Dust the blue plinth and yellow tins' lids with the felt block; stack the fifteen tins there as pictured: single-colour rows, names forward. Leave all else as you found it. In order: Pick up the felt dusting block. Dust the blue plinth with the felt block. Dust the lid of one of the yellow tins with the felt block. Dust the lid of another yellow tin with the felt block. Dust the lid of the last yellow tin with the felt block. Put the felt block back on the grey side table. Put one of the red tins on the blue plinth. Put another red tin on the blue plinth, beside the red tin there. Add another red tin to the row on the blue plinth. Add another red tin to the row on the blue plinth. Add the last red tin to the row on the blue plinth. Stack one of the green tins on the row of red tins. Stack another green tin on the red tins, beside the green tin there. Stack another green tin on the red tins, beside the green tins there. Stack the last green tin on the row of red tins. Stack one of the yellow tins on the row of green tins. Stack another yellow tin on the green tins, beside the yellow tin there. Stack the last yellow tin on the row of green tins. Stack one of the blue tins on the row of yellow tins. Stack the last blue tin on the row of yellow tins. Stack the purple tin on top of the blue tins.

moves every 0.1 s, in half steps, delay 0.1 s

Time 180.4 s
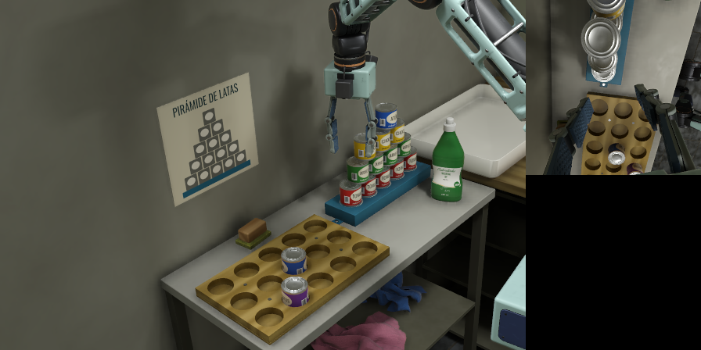C528 R532651558500600501592501462066e556544481

R428548403500468500500
R428550403500468500500e473502457
R429548405500468500500
R429550405499468499500
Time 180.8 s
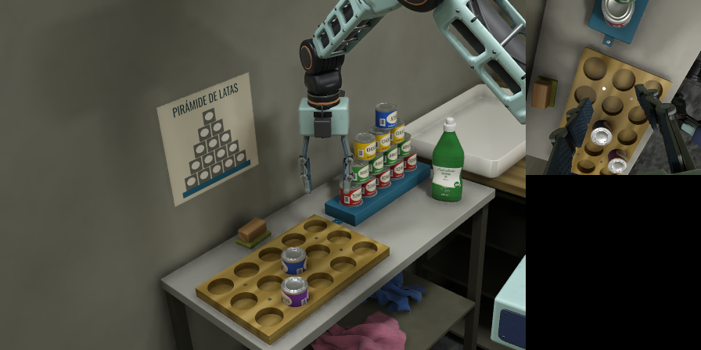C528 R516661536500600501599501485066e551543472

R433546409500470500500
R440540419499472501500
R454530439499480501500
R470518462499488501500
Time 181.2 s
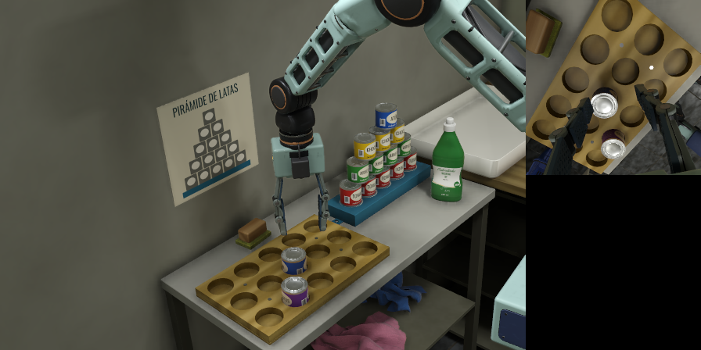C528 R502671517500600501600500508066e545546465

R486508483499494501500
hold
hold
R500500500500500500500
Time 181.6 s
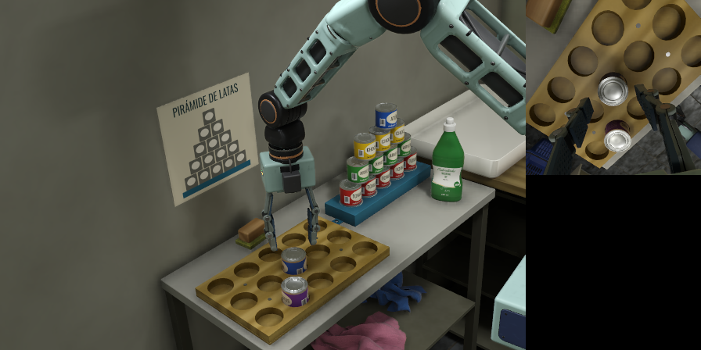C528 R498674512500600500599500514066e543547464

R500504500
R501520501
R501536501
R501542501
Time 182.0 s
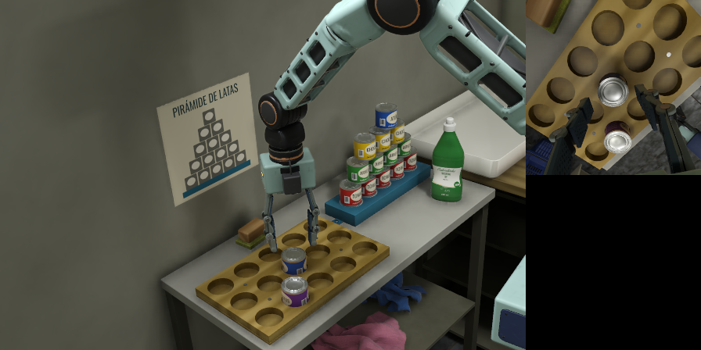C528 R498675512500600500599500514066e543548464

R501538501
R499528501
R500516500500500500475
R500508500
